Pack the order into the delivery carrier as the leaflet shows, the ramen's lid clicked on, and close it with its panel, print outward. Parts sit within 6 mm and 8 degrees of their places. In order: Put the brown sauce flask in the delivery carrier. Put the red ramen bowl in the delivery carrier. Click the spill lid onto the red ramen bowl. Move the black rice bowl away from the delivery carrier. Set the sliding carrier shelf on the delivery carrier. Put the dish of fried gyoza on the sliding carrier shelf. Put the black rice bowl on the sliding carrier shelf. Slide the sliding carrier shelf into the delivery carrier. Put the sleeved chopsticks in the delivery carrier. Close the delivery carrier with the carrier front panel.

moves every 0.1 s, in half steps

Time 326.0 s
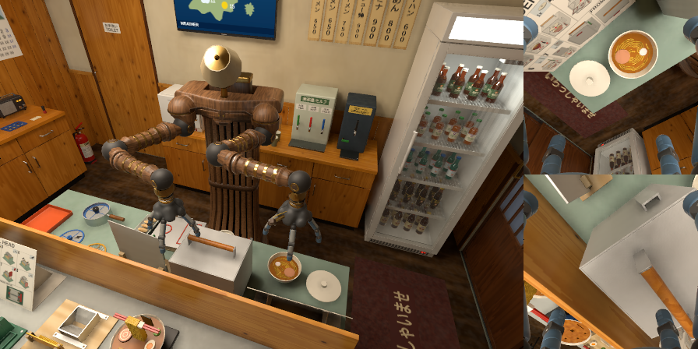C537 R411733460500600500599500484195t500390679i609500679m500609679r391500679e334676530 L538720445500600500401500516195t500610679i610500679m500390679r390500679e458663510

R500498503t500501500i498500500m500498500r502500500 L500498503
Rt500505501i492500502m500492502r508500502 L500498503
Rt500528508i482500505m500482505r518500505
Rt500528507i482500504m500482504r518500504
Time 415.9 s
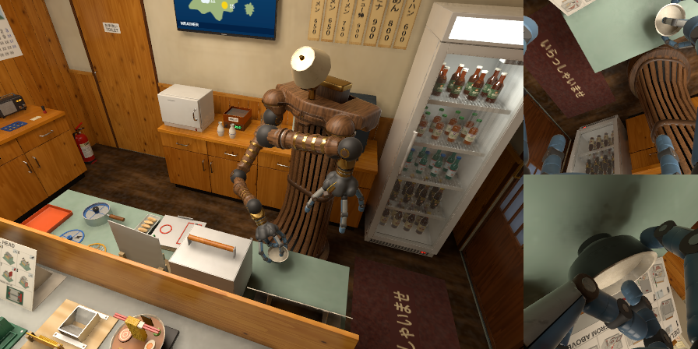C537 R531806487546574452550433445000t500535622i559499681m500533679r441499681e470778619 L580692457500600501400500495195t500610679i610500679m500390679r390500679e513651530

R516538497
R500532503499500498500
R498518504
R498508504
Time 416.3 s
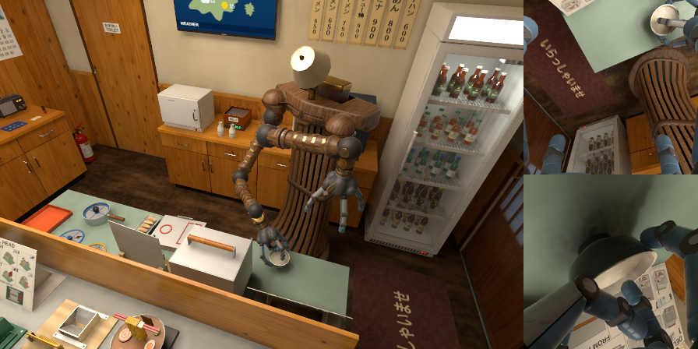C537 R532812487547574452549433445000t500534622i559499681m500533679r441499681e473780620 L580692457500600501400500495195t500610679i610500679m500390679r390500679e512651530

hold
hold
hold
hold
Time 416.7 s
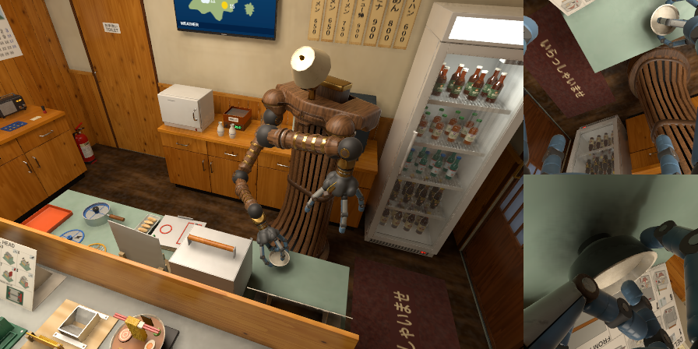C537 R532813486547574452549433445000t500534622i559499681m500533679r441499681e473780620 L580692457500600501400500495195t500610679i610500679m500390679r390500679e513651530

hold
R498496504
R498494504
hold
hold
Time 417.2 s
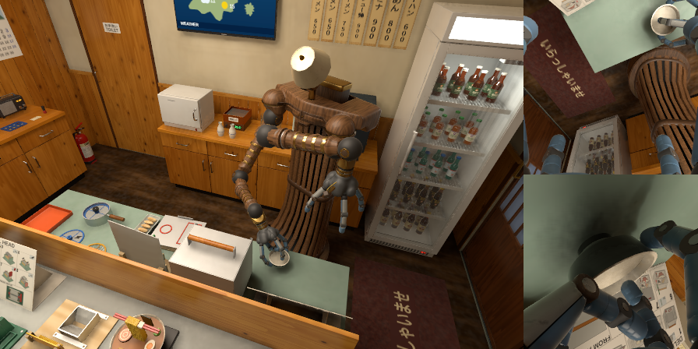C537 R532812487547574452549433445000t500534622i559499681m500533679r441499681e473780620 L580692457500600501400500495195t500610679i610500679m500390679r390500679e513651530

hold
hold
R500500503
R500504503
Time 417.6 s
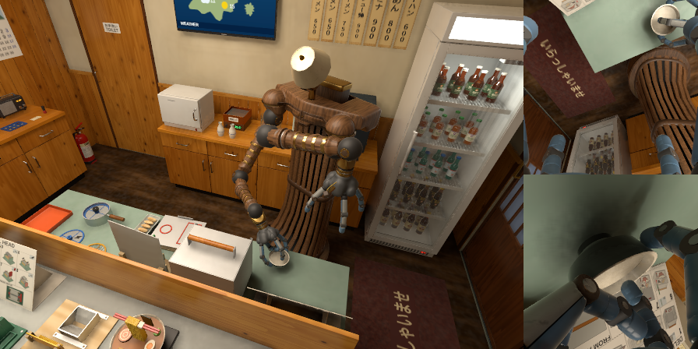C537 R532812487547574452549433445000t500534622i559499681m500533679r441499681e473780620 L580692457500600501400500495195t500610679i610500679m500390679r390500679e513651530

R501508504
R501510504499502498500
R500508503
R500506503
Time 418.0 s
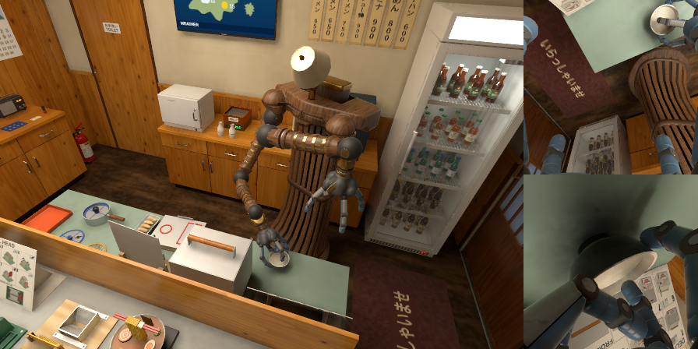C537 R532815487547573451549432445000t500534622i559499681m500533679r441499681e474781621 L580692457500600501400500495195t500610679i610500679m500390679r390500679e513651530

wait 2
R500498503
hold
Ri514500500r486500500
Ri517500501r483500501
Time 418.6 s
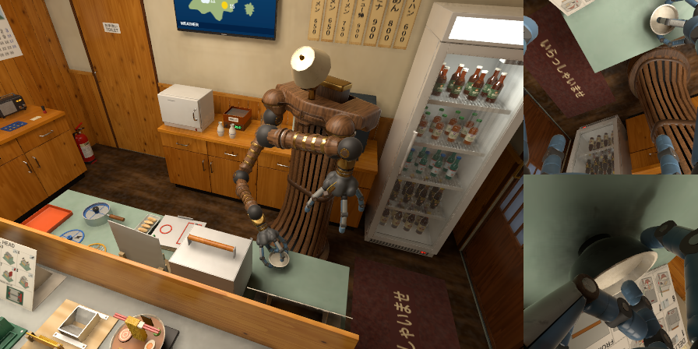C537 R532815487547573451549432445000t500534622i561499681m500533679r440500681e474781621 L580692457500600501400500495195t500610679i610500679m500390679r390500679e513651530

Ri518500501r482500501
Ri510500498r490500499
R500500503i501501498r499500498
Ri499501498r502500498
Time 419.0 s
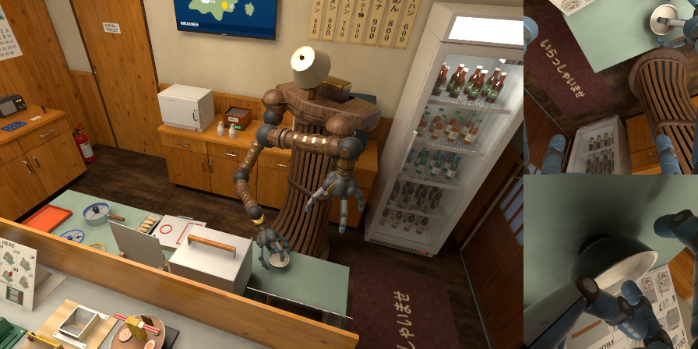C537 R532815487547573451549432445000t500534622i577499681m500533679r423500680e474781621 L580692457500600501400500495195t500610679i610500679m500390679r390500679e513651530

Ri498501499
Ri499500499
hold
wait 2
R501490504
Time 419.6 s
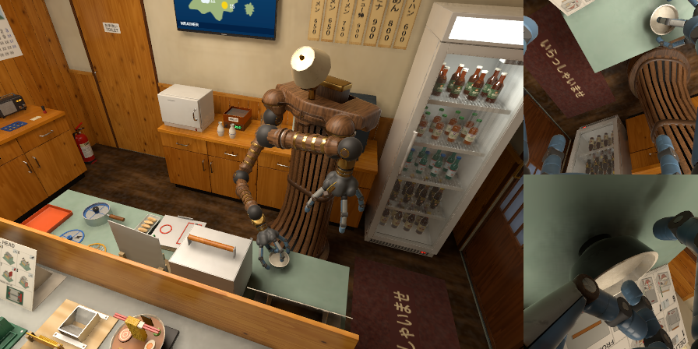C537 R532816487547573451549432445000t500534622i575500679m500533679r425500679e474781621 L580692457500600501400500495195t500610679i610500679m500390679r390500679e513651530

R501480507
R502464511
R505452514e483488496
R507438520
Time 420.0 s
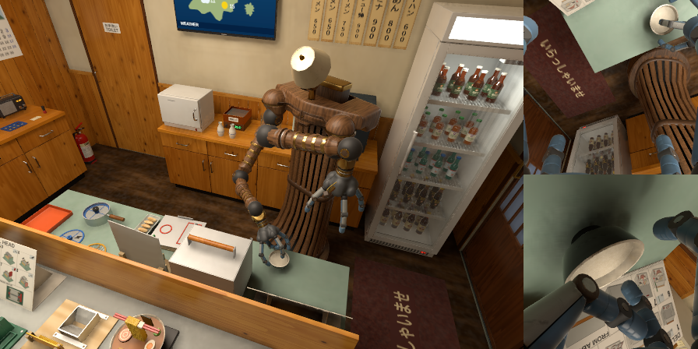C537 R532809489547573451548432445000t500534622i575500679m500533679r425500679e472780621 L580692457500600501400500495195t500610679i610500679m500390679r390500679e513651530

R508432525
R507444523
R505462514
R504482507
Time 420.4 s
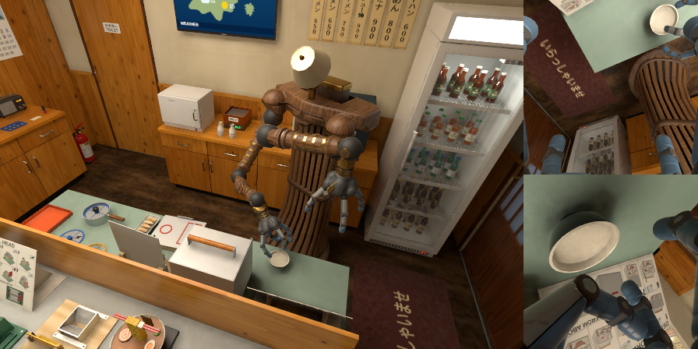C537 R534797493546573450549432445000t500534622i575500679m500533679r425500679e470779621 L580692457500600501400500495195t500610679i610500679m500390679r390500679e513651530

R501494504
hold
hold
Rt500500501
Rt500502503i494501503m500499502r506501503
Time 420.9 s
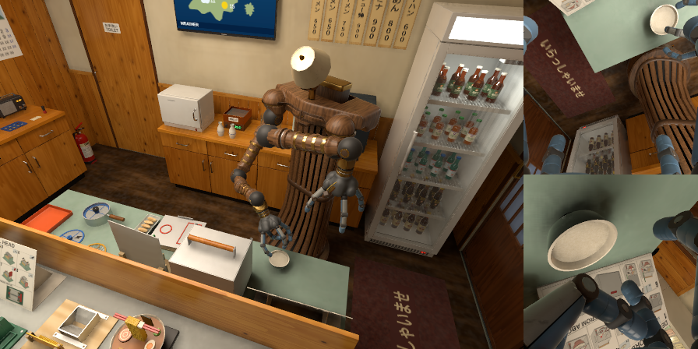C537 R534796493547573451549432445000t500535622i575500679m500533679r425500679e470779621 L580692457500600501400500495195t500610679i610500679m500390679r390500679e513651530

Rt500500521i481502508m500498506r519502508
Rt500499529i467504510m500505510r533503510
Rt500492529i463504506m500500507r537503506
Rt500495514i474503502m500497504r526502502
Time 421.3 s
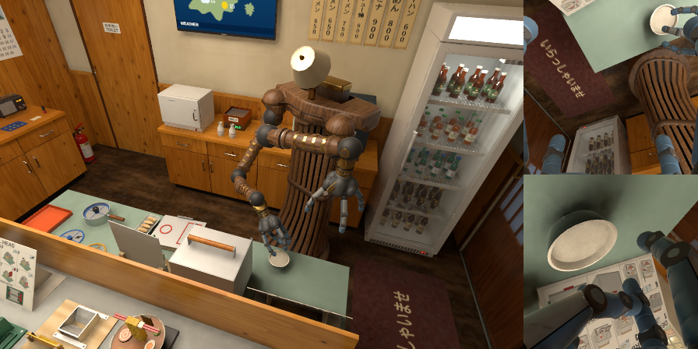C537 R534797493547573451549432445000t500533653i547504690m500537689r453503690e470779621 L580692457500600501400500495195t500610679i610500679m500390679r390500679e513651530

Rt500494508m500495501
Rt500499502i494501499r507500499
Rt500501499
Rt500491507i508495501
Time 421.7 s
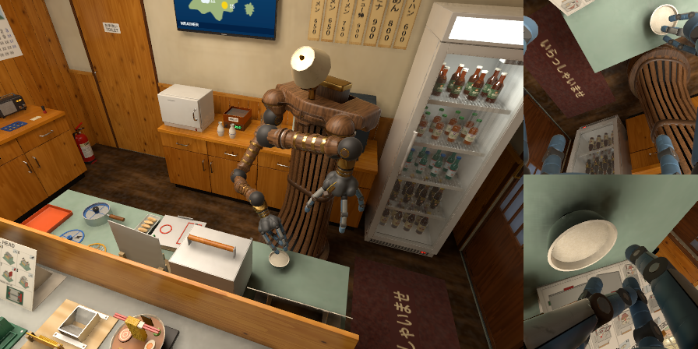C537 R534796493547573451549432445000t500529659i533505689m500537691r467504690e470779621 L580692457500600501400500495195t500610679i610500679m500390679r390500679e513651530

Rt500489508i508495501
Rt500488508i508496500
Rt500488507i508499500
Rt500487507i508499500
